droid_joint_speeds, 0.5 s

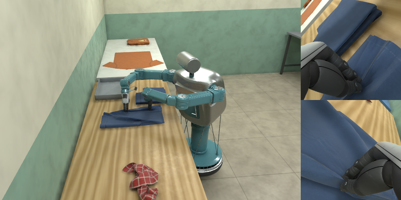R joints 104 62 -80 97 97 -60 -15, 610 -273 25, 0 0 -100, 68 74 0, 0, tips 16 41 125, 21 52 126, 4 50 126. L joints 111 -11 -89 65 122 -70 -59, 448 -177 21, 0 0 -100, 64 77 0, 0, tips 15 -39 125, 22 -49 125, 6 -49 126. Torso joints 110. Base. Camera 1543 1199 1018, -55 -69 -46, -77 63 -2

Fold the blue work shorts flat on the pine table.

[-0.07, 0.15, 0.06, 0.10, 0.08, 0.17, -0.07, 1.00, 0.000, 0.000, 0.000, 0.000, 0.000, 0.000, 0.000, 0.000, 0.000, 0.05, -0.06, -0.01, -0.02, 0.06, 0.03, 0.03, 1.00, 0.000, 0.000, 0.000, 0.000, 0.000, 0.000, 0.000, 0.000, 0.000, 0.001, 0.000, 0.000, 0.000]
